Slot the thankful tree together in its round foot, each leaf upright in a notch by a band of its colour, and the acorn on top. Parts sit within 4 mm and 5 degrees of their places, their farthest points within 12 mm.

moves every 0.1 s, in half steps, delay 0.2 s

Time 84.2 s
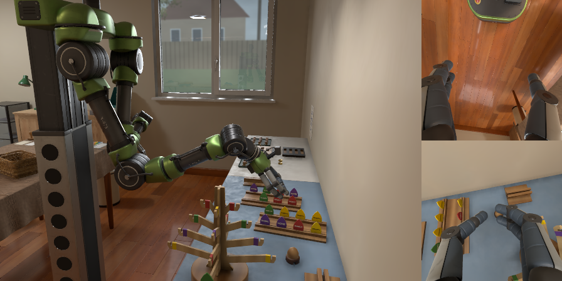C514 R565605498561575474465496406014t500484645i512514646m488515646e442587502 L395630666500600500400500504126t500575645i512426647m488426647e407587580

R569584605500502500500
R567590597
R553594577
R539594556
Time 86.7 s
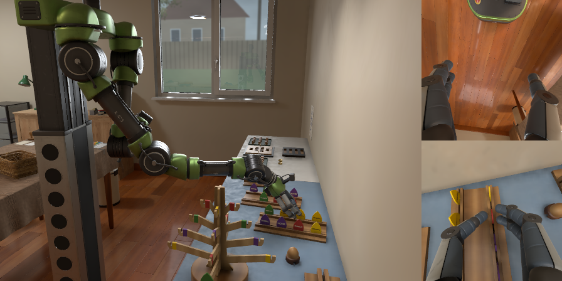C514 R581635521561575473463496407014t500484645i512514646m488515646e456579510 L395630666500600500400500504126t500575645i512426647m488426647e407587581

R498548498i500496500
R498542498t500504500i500496500m500496500
R498528500t500504500i500496500m500495500
Rt500504500i500496500m500495500
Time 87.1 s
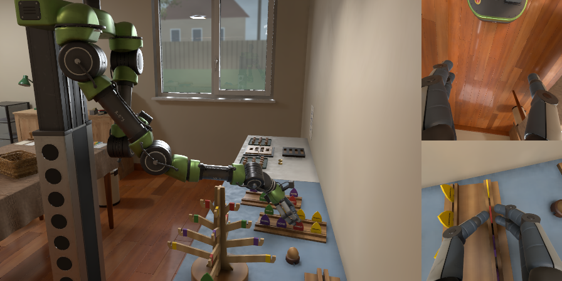C514 R581643521561574472463496407007t500488645i512511646m488512646e457578511 L395630666500600500400500504126t500575645i512426647m488426647e407587581

Rt500504500i500496500m500495500
R498498500t500505500i500495500m500495500
R498490500t500505497i500496498m500496498
R498478500t500518490i500487493m500486493
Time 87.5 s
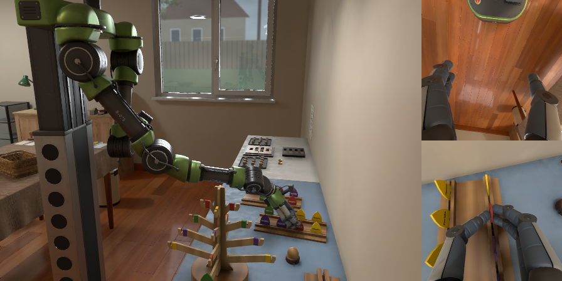C514 R581644521561574472463496407000t500491646i512508647m488508647e458578511 L395630666500600500400500504126t500575645i512426647m488426647e407587581

R497456497t500528481i500478487m500477487
R495434495t500530479i500475486m500475485
R485410482m500475485
R473394465t500528481i500475486
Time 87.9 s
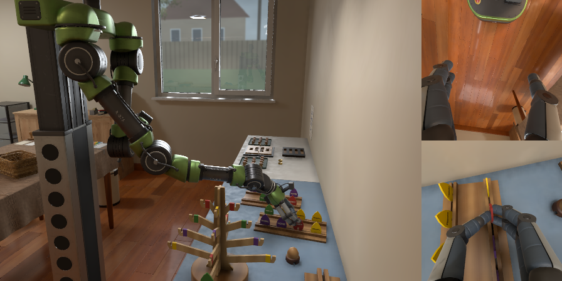C514 R581638520561574472463496407000t500494643i512507646m488507646e456579510 L395630666500600500400500504126t500575645i512426647m488426647e407587581

R458386439500498500500
R448386421
R439394405502498500500
R436404394502498500500
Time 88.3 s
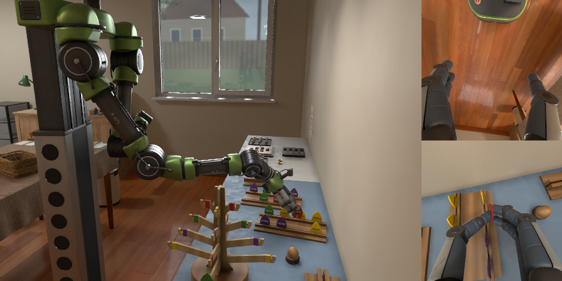C514 R576623513561574473463496407000t500494643i512507646m488507646e449583507 L395630666500600500400500504126t500575645i512426647m488426647e407587581

R433414385502498500500
R432420381502496500500
R433426377502496498500
R432432374
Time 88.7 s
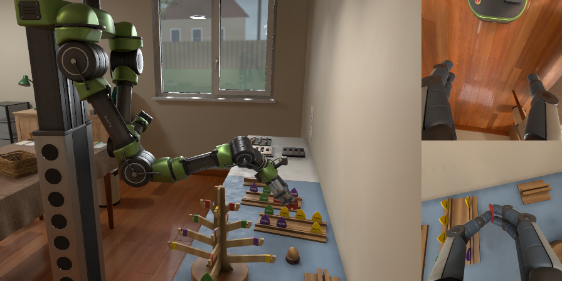C514 R567609497562575475465498406000t500494643i512507646m488507646e442586501 L395630666500600500400500504126t500575645i512426647m488426647e407587581

R430438372502498500500
R429444369502498500500
R429448369504498501500
R427452369
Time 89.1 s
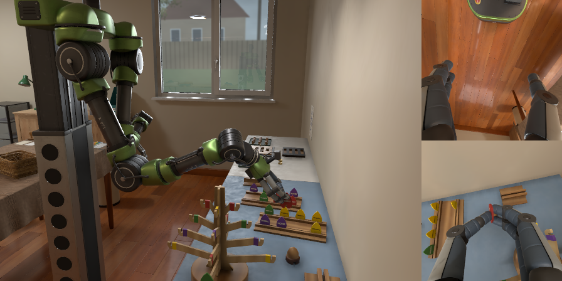C514 R555598474562575477467499406000t500494643i512507646m488507646e438588495 L395630666500600500400500504126t500575645i512426647m488426647e407587581

R422458370502498500500
R416464371502498500500
R409472375502496500500
R400482379
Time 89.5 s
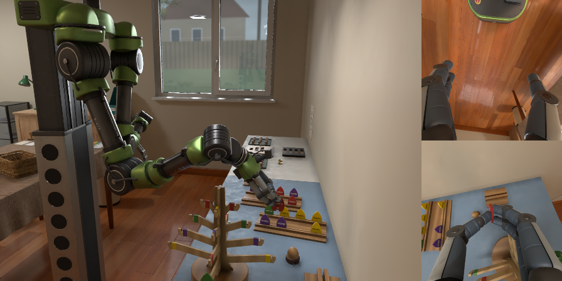C514 R544592454563575480468501405000t500494643i512507646m488507646e436588488 L395630666500600500400500504126t500575645i512426647m488426647e407587581

R392492388502498500500
R384504396502498500500t500528482m500474484
R374516411
R369528424
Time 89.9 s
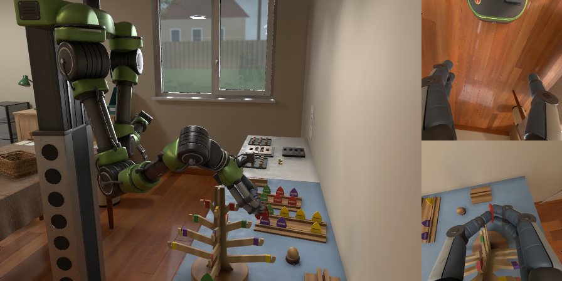C514 R530591439563575481469502405000t500494644i512507646m488507646e431588483 L395630666500600500400500504126t500575645i512426647m488426647e407587581

R367542444
R373552462
R395558485
R422558501
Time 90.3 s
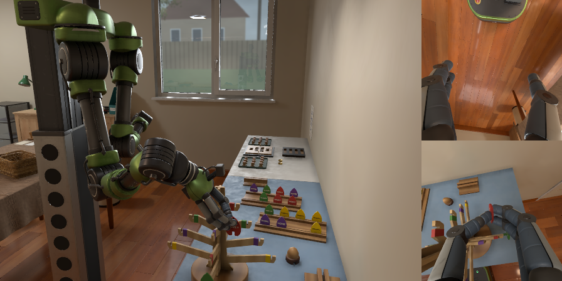C514 R510597428563575482470503405000t500494644i512507646m488507646e422590484 L395630666500600500400500504126t500575645i512426647m488426647e407587581

R454554512
R478546518
R493534515
R498522510
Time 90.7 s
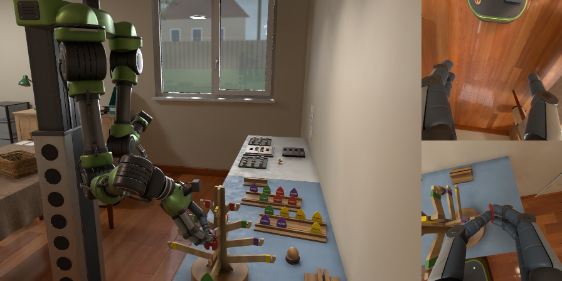C514 R501605428563575482470502405000t500494644i512507646m488507646e415592489 L395630666500600500400500504126t500575645i512426647m488426647e407587581

hold
R500504502
R500502502
hold
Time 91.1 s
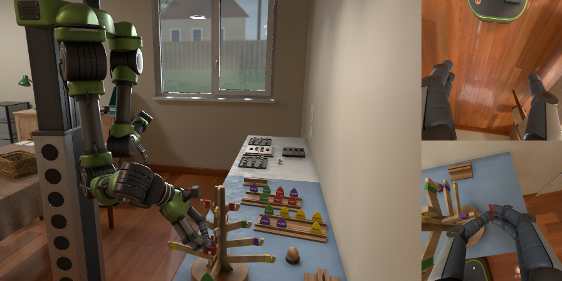C514 R500608429563576482470502405000t500494644i512507646m488507646e414593491 L395630666500600500400500504126t500575645i512426647m488426647e407587581

hold
hold
Rt500527483i500474485
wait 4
R499500504498500502500
R499502504
R501504504495500503500
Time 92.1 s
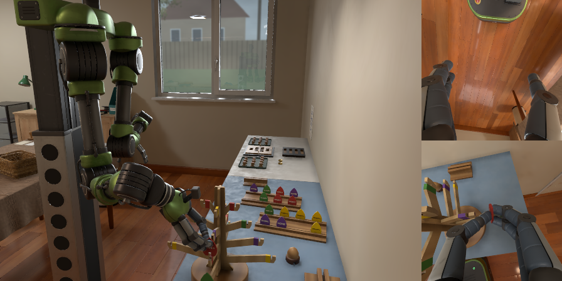C514 R501609429563576482470502405000t500493644i512507646m488506646e414593491 L395630666500600500400500504126t500575645i512426647m488426647e407587581

R501504504493500503500
R501506504
R499508504496500501500
R499512506496500501500
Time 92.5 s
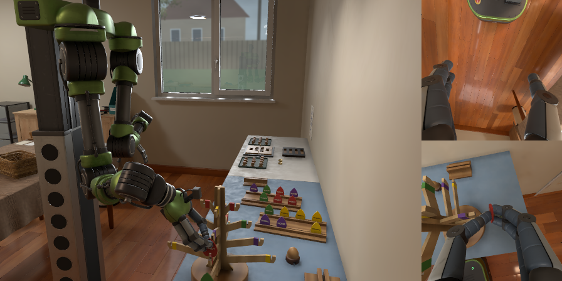C514 R501609430562576479470499405000t500493644i512507646m488506646e414593492 L395630666500600500400500504126t500575645i512426647m488426647e407587581

R499514506
R498514508496500501500
R499512506496500501500
R499512506494500501500
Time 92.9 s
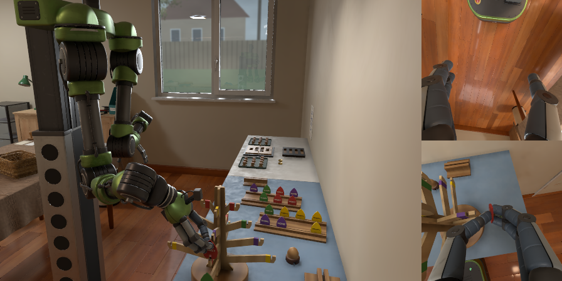C514 R501611430561576478470497405000t500493644i512507646m488506646e413593493 L395630666500600500400500504126t500575645i512426647m488426647e407587581

R501512506494500501500
R499514504494500501500
R499514504
R499516504496500501500
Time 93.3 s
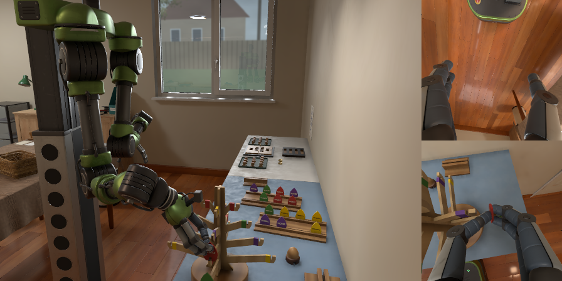C514 R501613431561575476470494405000t500493644i512507646m488507646e413593495 L395630666500600500400500504126t500575645i512426647m488426647e407587581

R499516504
R500514502
R500510502
hold
